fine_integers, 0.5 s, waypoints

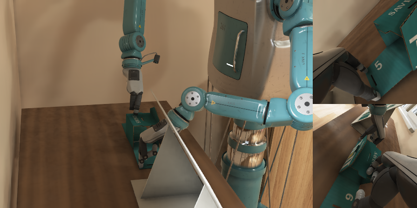R 456 16 75, -1 -5 -100, 26 96 -5, 27, tips 16 18 107, 16 77 108, 6 44 75. L 473 245 18, 1 0 -100, -100 9 -1, 36, tips 15 -10 128, 16 -79 129, 6 -44 65. Base. Camera 830 1206 633, -32 -86 -39, -94 33 5
45594,1630,7526,-4124,-31113,817,2709,1583,1818,10683,1595,7686,10831,621,4367,7466,47289,24452,1818,-21159,23141,-66,3590,1511,-1030,12758,1568,-7884,12898,634,-4356,6494,0,0,0

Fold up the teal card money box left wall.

45490,1311,6908,-4111,-31050,1067,2621,1582,1828,10681,1595,7486,10931,622,4368,7477,47229,24505,2180,-21178,23159,14,3734,1512,-935,12752,1581,-8285,12796,634,-4456,6294,-5,8,-1
